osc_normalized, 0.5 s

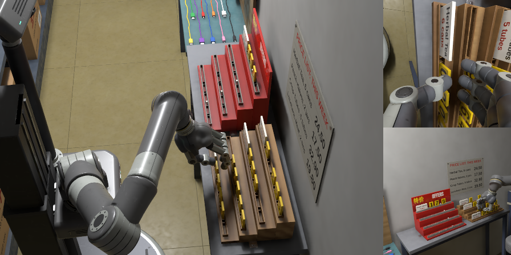R 461 20 83, 44 -1 -90, 90 -4 44, 11, tips 0 -4 171, 30 31 178, 0 30 178, -30 31 178. Camera 291 -1091 1448, 7 68 -73, 99 -12 -2

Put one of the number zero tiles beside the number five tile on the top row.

[-0.008, -0.022, -0.170, -0.008, 0.009, 0.002, 0.85, 0.000, 0.000, 0.000, 0.000, 0.000, 0.000, 0.000, 0.000, 0.000, 0.000, 0.000, 0.000]
